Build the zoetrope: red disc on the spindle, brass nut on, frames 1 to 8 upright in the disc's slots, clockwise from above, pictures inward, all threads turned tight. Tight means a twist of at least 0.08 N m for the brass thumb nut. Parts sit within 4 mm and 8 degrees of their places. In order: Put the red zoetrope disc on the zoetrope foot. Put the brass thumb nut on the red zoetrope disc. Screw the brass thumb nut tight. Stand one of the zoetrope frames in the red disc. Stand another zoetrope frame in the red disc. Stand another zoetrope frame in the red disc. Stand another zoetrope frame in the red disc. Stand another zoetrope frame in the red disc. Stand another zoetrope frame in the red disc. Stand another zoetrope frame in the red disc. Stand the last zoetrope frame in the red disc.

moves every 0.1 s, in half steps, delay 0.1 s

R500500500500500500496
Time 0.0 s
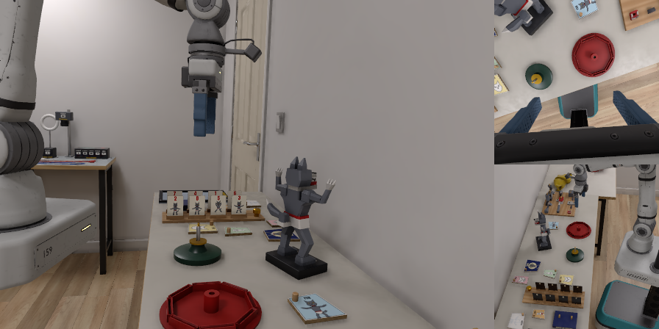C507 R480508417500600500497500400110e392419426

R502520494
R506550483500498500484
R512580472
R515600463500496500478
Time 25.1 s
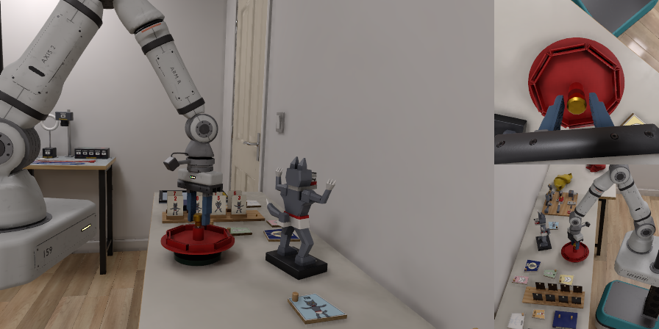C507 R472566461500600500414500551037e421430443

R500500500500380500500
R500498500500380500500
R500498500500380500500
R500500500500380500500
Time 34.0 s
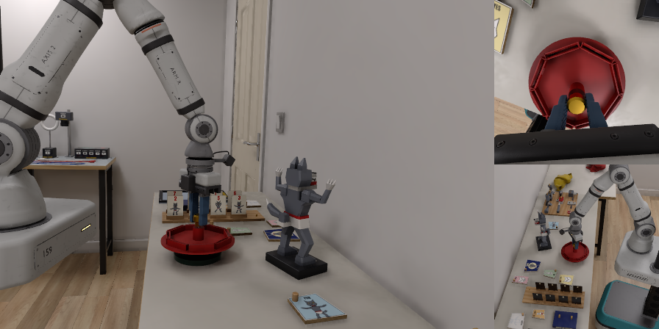C507 R472566460500600500562500421026e422431443

R502500501500620500500
R502500501500620500500
R502500501500622500500
R502500501500622500500
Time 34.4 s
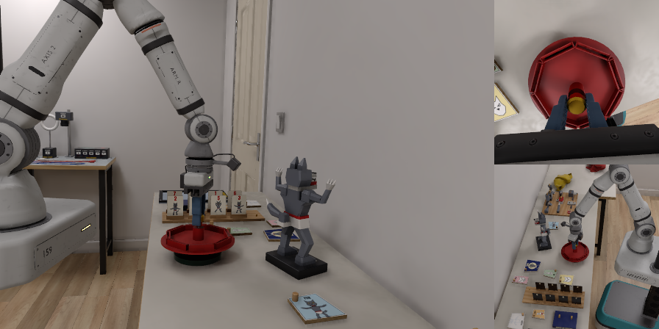C507 R472566461500600500467500406026e422431443

R502500501500622500500
R503500499500622500500
R503500499500622500500
R503500499500622500500
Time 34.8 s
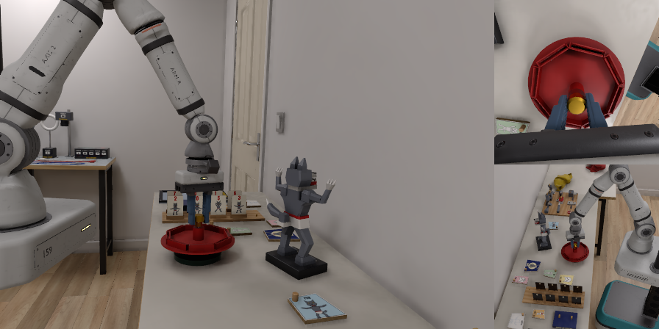C507 R472566461500600500410500457026e422431443

R503500499500622500500
R503500499500622500500
R503500499501622498500
R503500499501612498500
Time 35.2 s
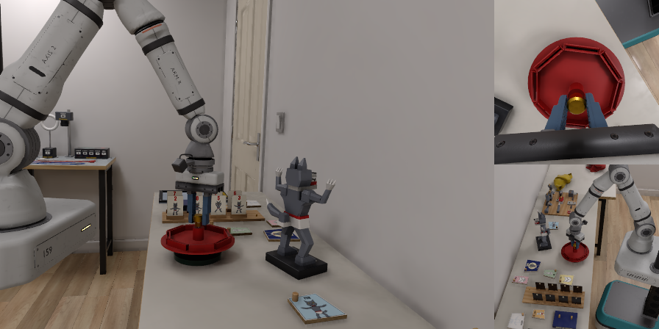C507 R472566461500600500410500544026e422431443

R500500500500572500500
hold
hold
hold
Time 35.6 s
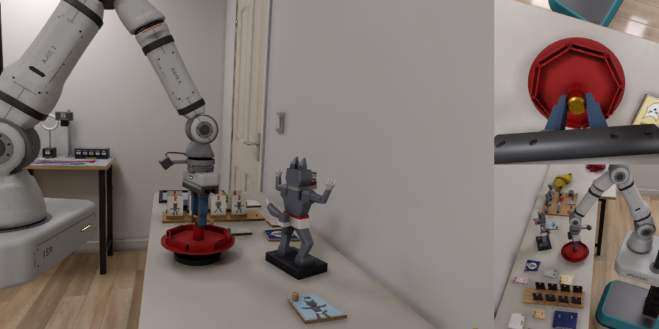C507 R472566461500600500446500584026e422431443

R500500500500500500511
hold
hold
hold
hold
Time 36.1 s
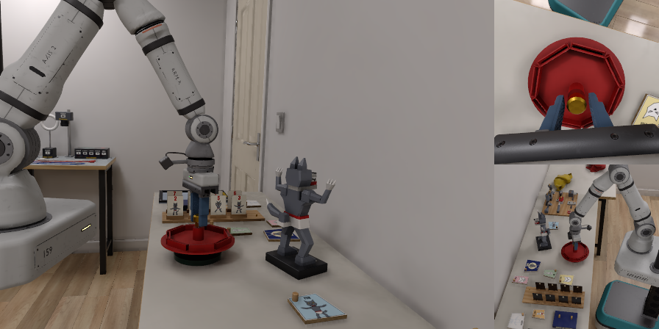C507 R472566461500600500446500584037e422431443

hold
R500498500500474500500
R500498500500426500500
R500500500500392500500
R500500500500382500500
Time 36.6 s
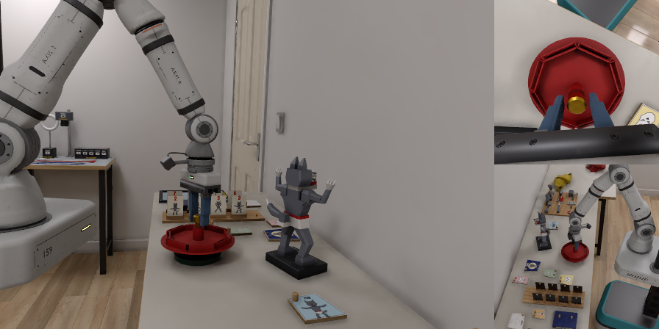C507 R472566461500600500427500568037e422431443

R500500500500380500500
R500500500500380500500
R500500500500380500500
R500500500500380500500
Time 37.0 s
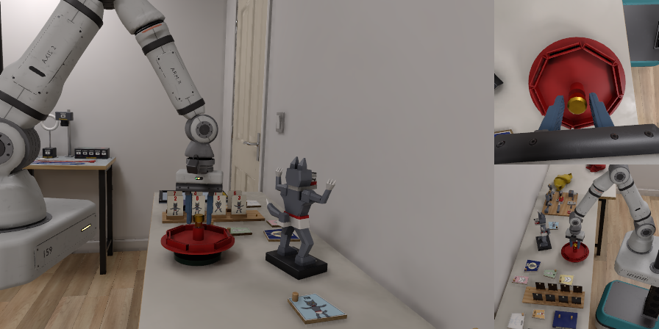C507 R472566461500600500401500486037e422431443

R500498500500380500500
R500498500500380500500
R500500500500380500500
R500500500500380500500
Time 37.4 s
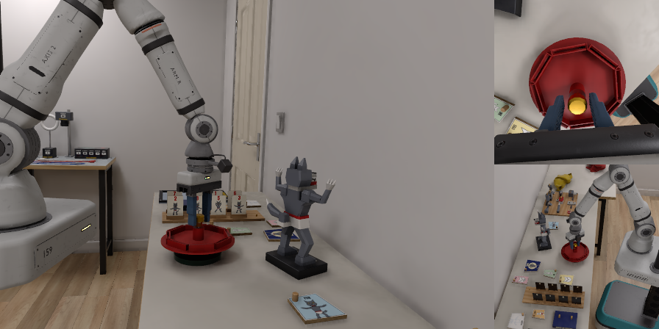C507 R472566461500600500449500414037e422431443

R500500500500380500500
R500500500500380500500
R499500497498380499500
R501500498498378499500
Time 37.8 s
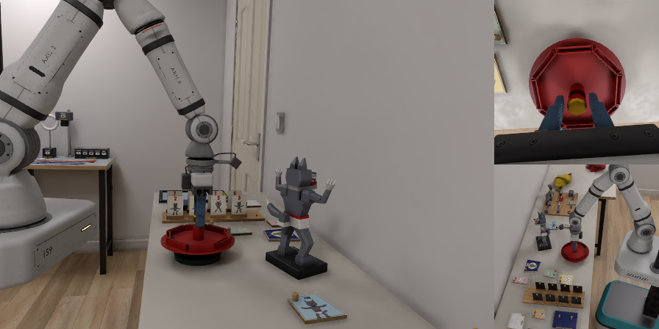C507 R473566461500600501536501407037e422431443

R500500500500378500500
R500500500500380500500
R500498500500380500500
R500498500500380500500
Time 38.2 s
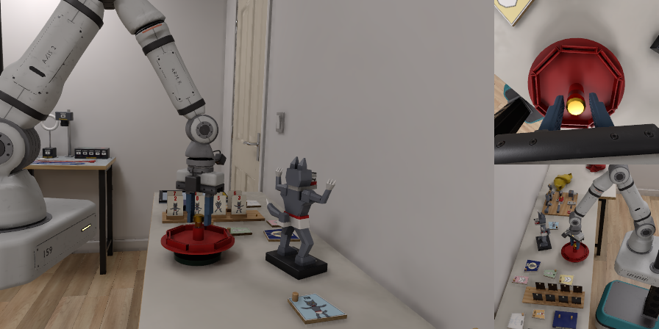C507 R473566460500600500595500470037e422431443

R500500500498380499500
R500500500498380499500
R499500502500406500476
R500500500500454500500
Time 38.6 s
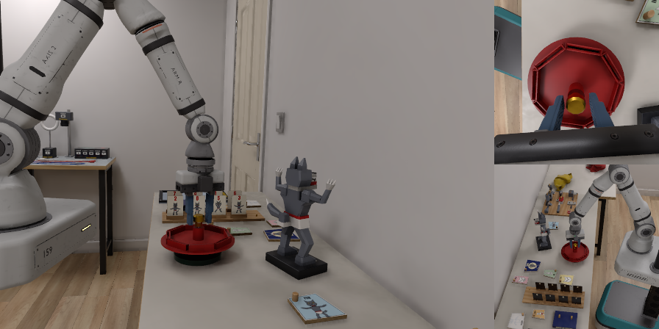C507 R473566460500600499583500556037e422431443

hold
hold
hold
hold
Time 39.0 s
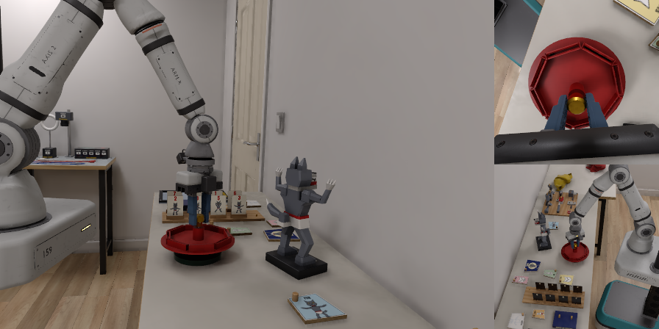C507 R472566460500600499570501572027e422431443

R502500501500528500500
R502500501500574500500
R502500501501608498500
R502500501501620498500
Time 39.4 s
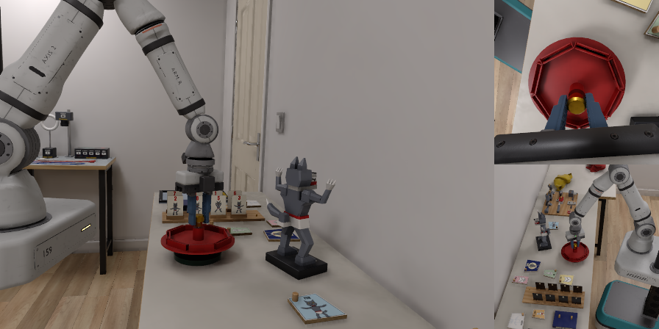C507 R472566460500600499585501552027e422431443

R502500501500622500500
R502500501500622500500
R502500501501622498500
R502500501501622498500
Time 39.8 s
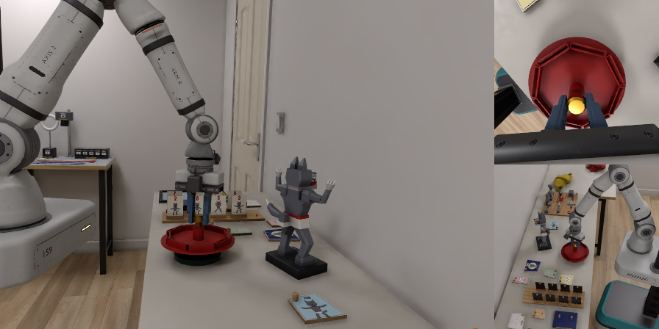C507 R472566460499600500594501467027e422431443

R502500501500622500500
R502500501500622500500
R502500501501622498500
R504500501501622498500
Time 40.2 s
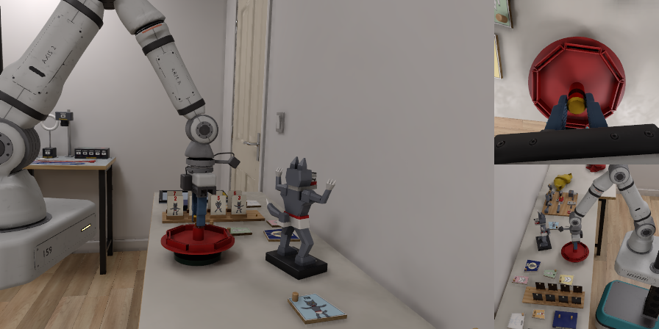C507 R472566460499600500533500406027e422431443

R502500501500622500500
R502500501500622500500
R503500499500622500500
R503500499500622500500
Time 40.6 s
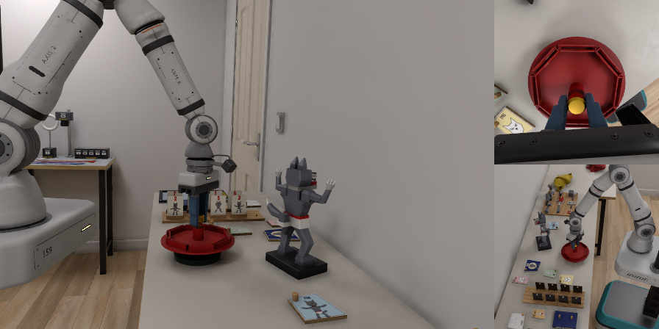C507 R472566461500600500446500416027e422431443

R503500499500622500500
R503500499500622500500
R503500499500620500500
R503500499500620500500
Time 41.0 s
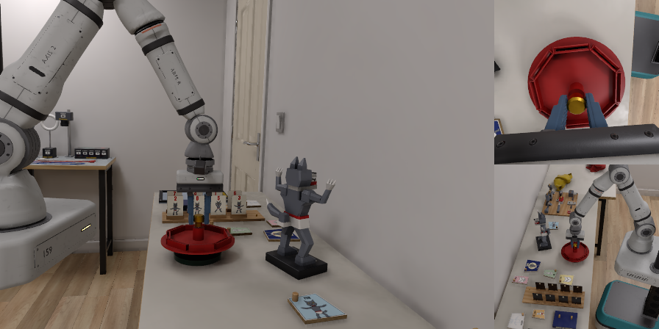C507 R472566461500600500401500490027e422431443

R503500499500622500500
R501500498500622500500
R501500498500594500500
R500500500500546500500
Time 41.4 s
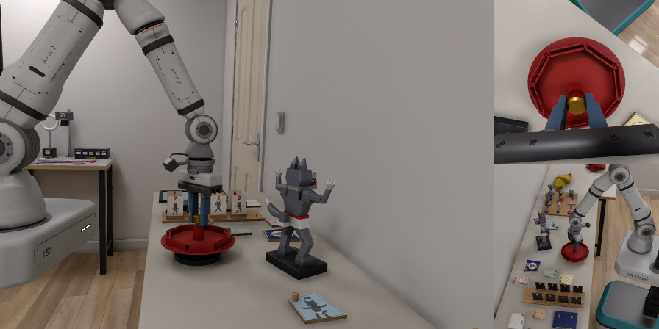C507 R472566461500600500430500571027e422431443

R500500500500514500500
hold
hold
R500500500500500500511
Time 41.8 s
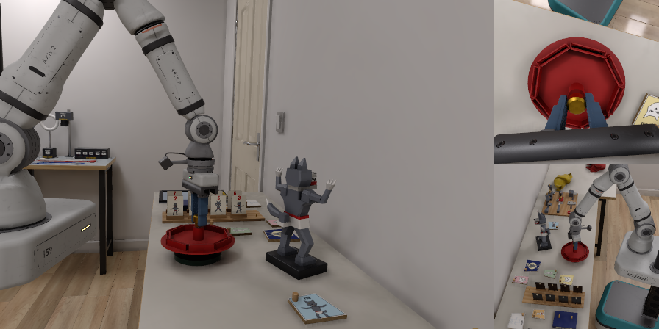C507 R472566461500600500446500584027e422431443

hold
hold
hold
R500498500500474500500
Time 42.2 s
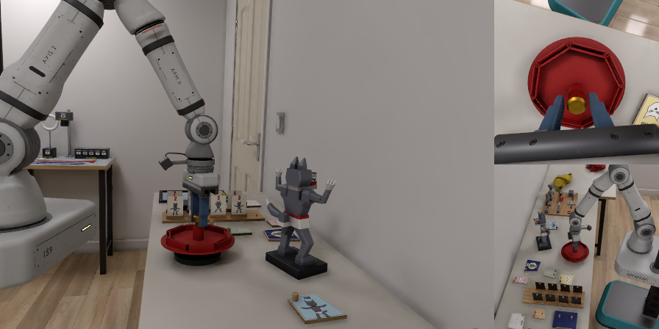C507 R472566461500600500446500584038e422431443

R500498500500428500500
R500500500500396500500
R500500500500388500500
R500500500500386500500
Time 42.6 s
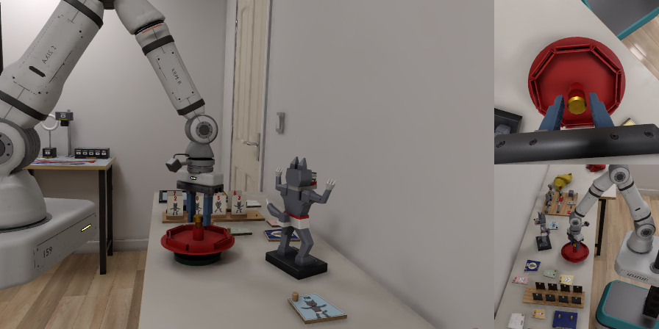C507 R472566461500600500410500543038e422431443

R500500500500386500500
R500500500500386500500
R500500500500384500500
R500498500500384500500
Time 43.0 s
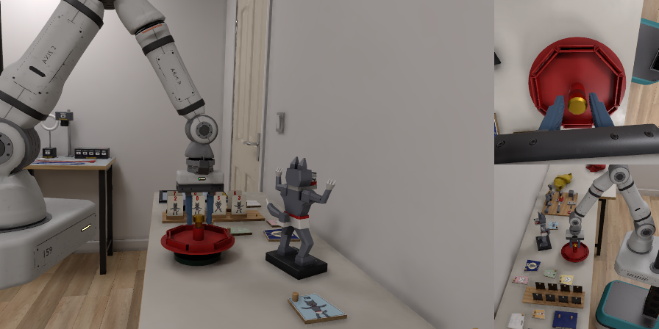C507 R473566461500600500408500460038e422431443

R500498500500386500500
R500500500500386500500
R500500500500386500500
R500500500500386500500
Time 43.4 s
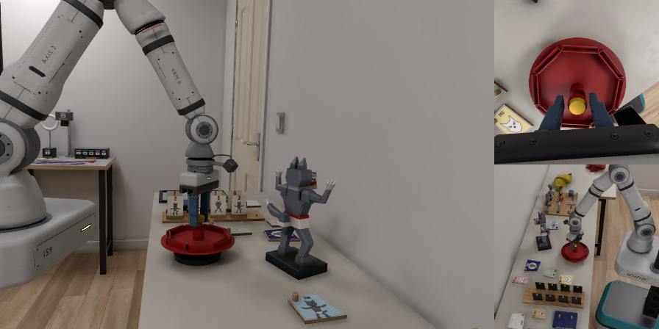C507 R473566461500600501470501405038e422431443

R499500497498384499500
R499500497498384499500
R500500500500386500500
R500500500500386500500
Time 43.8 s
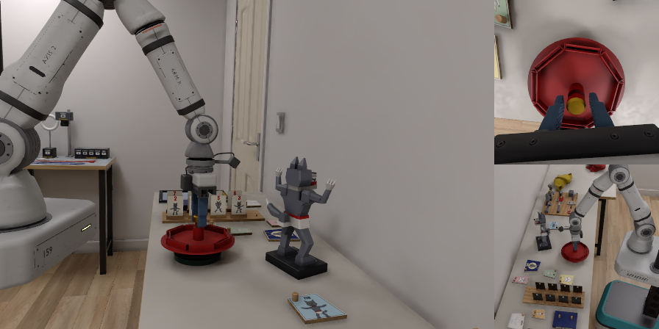C507 R472566460500600500553500415038e422431443

R500500500500386500500
R499498502500386500500
R500498500500386500500
R500500500500384500500
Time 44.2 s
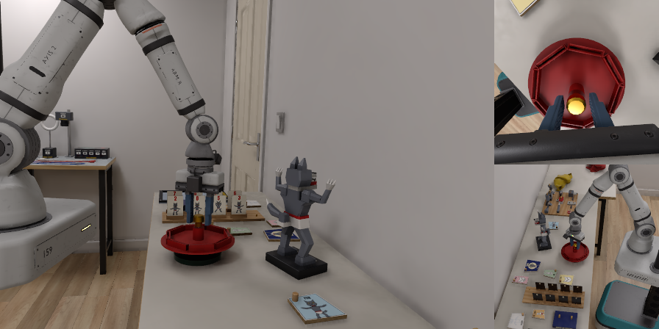C507 R472566461500600500599500484038e422431443

R500500500500384500500
R500500500500386500500
R500500500500386500500
R500500500500412500475
